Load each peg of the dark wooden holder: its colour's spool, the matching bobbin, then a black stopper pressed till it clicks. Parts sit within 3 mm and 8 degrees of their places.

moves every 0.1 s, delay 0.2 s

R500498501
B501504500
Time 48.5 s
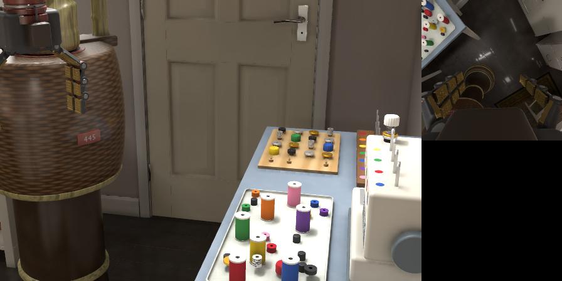C520 R428575476500600501426500433132e411431547

B504516500
B508531500
B512545500
R505498505 B514554501
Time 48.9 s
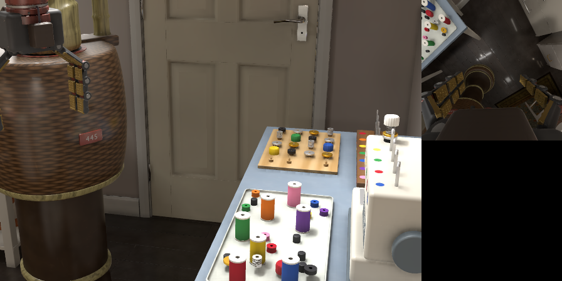C520 R432575478500600501426501433132e417431550

B515559501
B515557500
B513550500
B510539500
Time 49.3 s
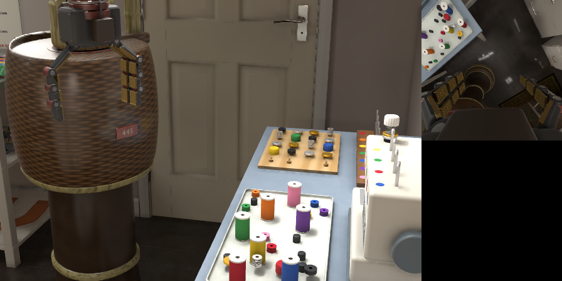C520 R456575490499600501426500433132e437431561

B506524501
hold
hold
hold
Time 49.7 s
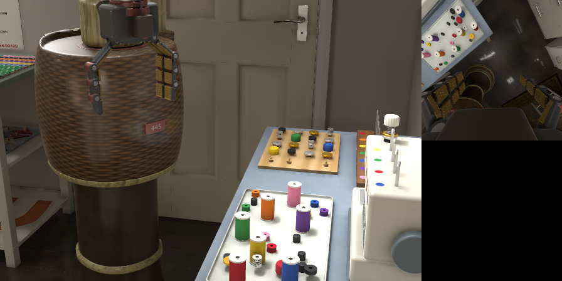C520 R466575495499600501426500433132e447431566

hold
hold
hold
hold
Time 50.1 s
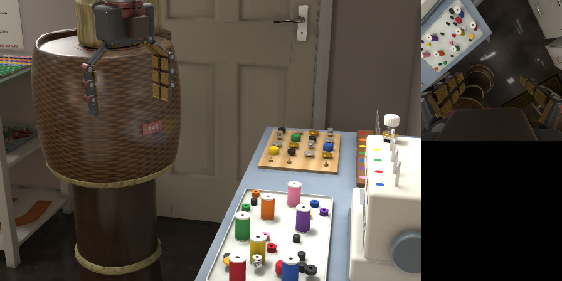C520 R464575494500600501426500433132e447431566

hold
hold
R507506498499497500460
R516515495499493500460
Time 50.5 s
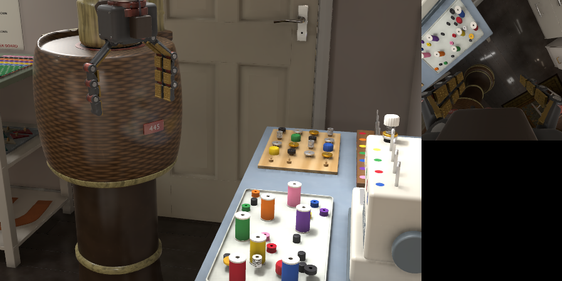C520 R465575494500600501426500433132e447431566

R526527491499491500460
R533534488500490500500
R537539487500490500500
R538540486499490499500
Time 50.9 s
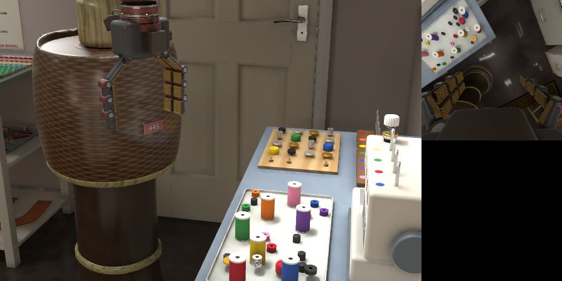C520 R474585491499600501434500425131e453438558

R537539486498490499460
R537539487499489499460
R538539487499489499460
R538540486499490499460
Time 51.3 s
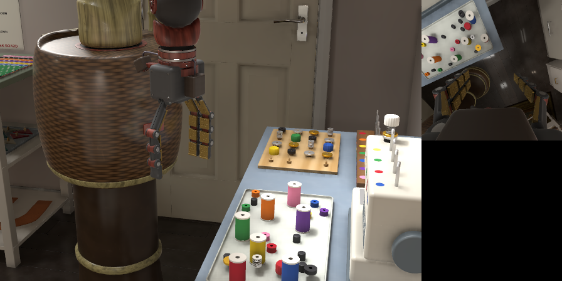C520 R489602484499600501445500416100e464452546

R537539486499490499460
R535538487499490499462
R530534489499490499500
R524529491499490499500
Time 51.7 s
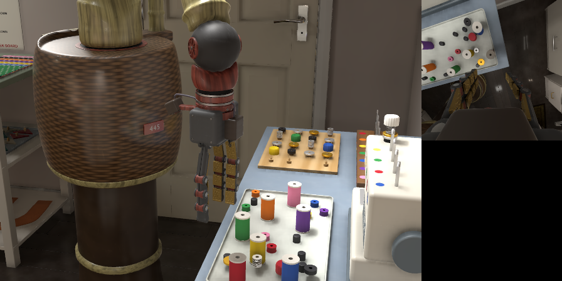C520 R504619478499600501458500409064e475468537

R514521494
R507514498
R501506500
hold
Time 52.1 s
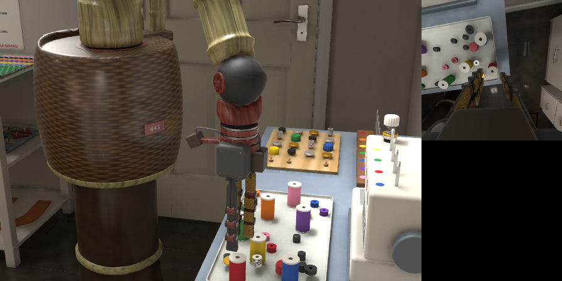C520 R511629475499600501466500406044e480478534

hold
hold
hold
hold
R500497501
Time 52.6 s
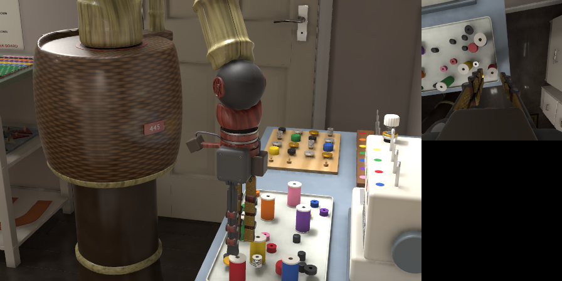C520 R511630475500600500466500406044e480478534

R500496502
hold
hold
hold
R499506500500499500497
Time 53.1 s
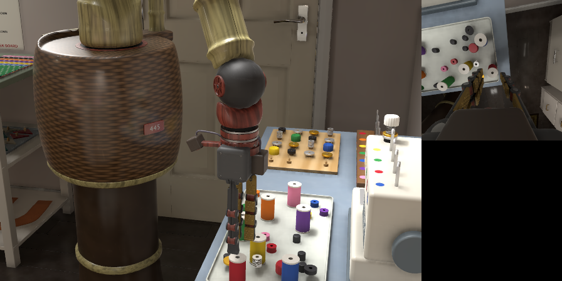C520 R511629476500600500466500406044e480478534

R498513500
R498519501500500500500
R499519501
R499516502
R499511501499500500490
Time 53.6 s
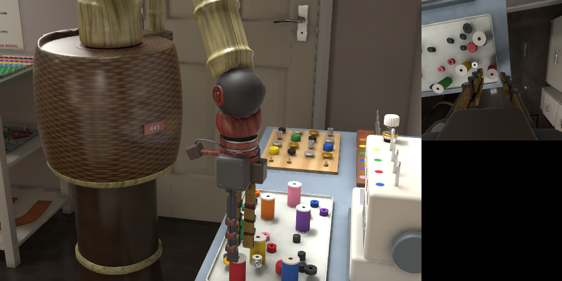C520 R511635475499600500466500406043e481483532

R500504501
R500501501
hold
R499499501500500500496
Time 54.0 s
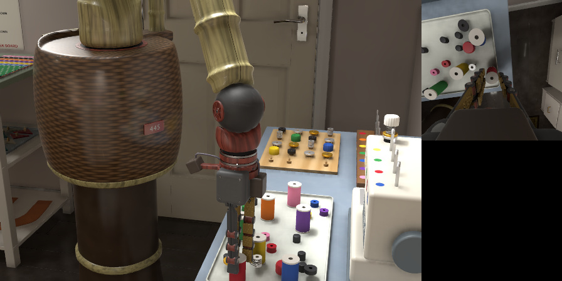C520 R511640475499600500466499406031e481486531

hold
R499499501500500500495
hold
hold
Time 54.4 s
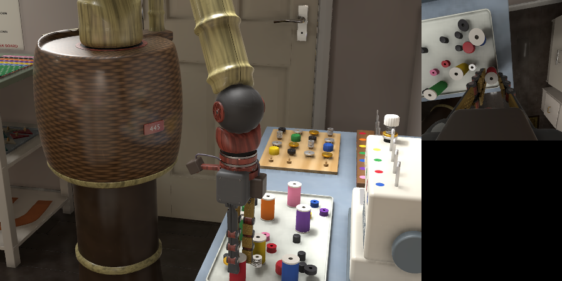C520 R511640475499600500466500406030e481486531

R500487502
R501473504
R507459512
R513455524501499500500
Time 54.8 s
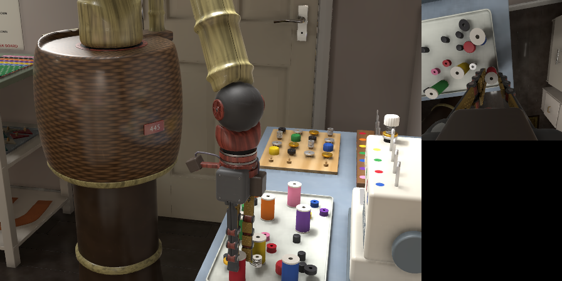C520 R511636476500600499466499406029e481482532

R521461535
R526471544
R529483550
R531488551500499500500
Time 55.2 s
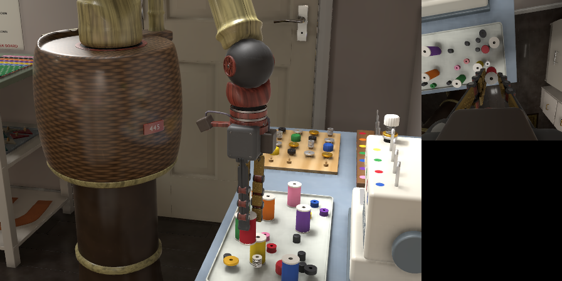C520 R518621488500600500467499406029e483468543

R530493552
R530494552501499499500
R530495552501499499500
R530495552
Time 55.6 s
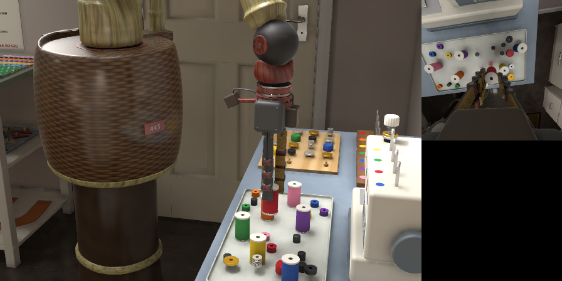C520 R531618509499600499468499405029e491462555

R529495552
R530494551501499499500
R530495551
R530495551
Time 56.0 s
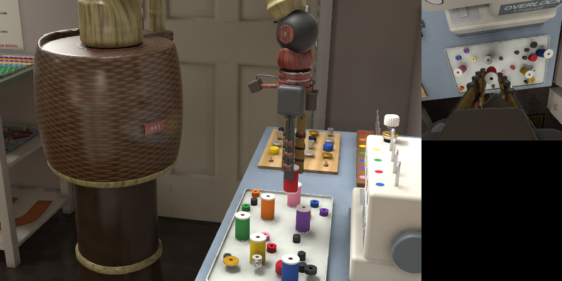C520 R543616530499600499469499405029e498459567

R530494551501499499500
R529494551
R529495552501499500500
R529495552501499500500
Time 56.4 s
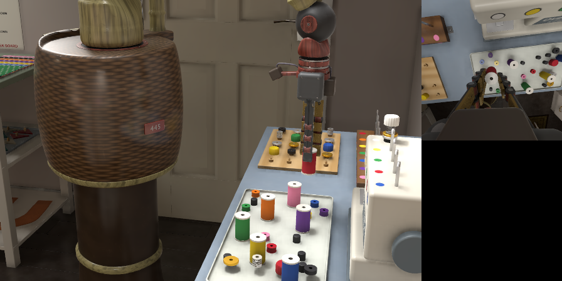C520 R556615550500600499470499405029e505457579

R530495551
R530495551501499499500
R530494551
R529494551
